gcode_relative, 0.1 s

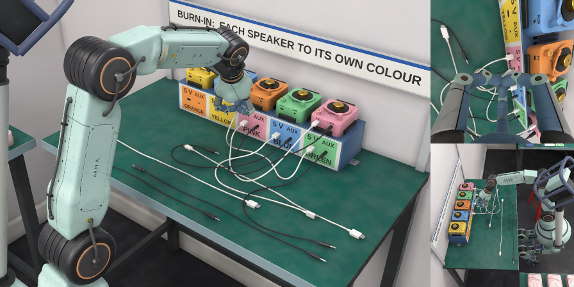R 550 -2 130, 43 17 -89, 74 -63 24, 0, tips 0 -9 133, 6 3 131, -8 5 133. Base. Camera -481 -704 828, 67 50 -54, 60 -80 1

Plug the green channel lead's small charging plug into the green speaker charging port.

G91 G1 X0.9 Y-18.3 Z3.4 A0.0 B-1.4 C-3.8 S0.0
M100 (middle) 0.9 -0.4 -0.8
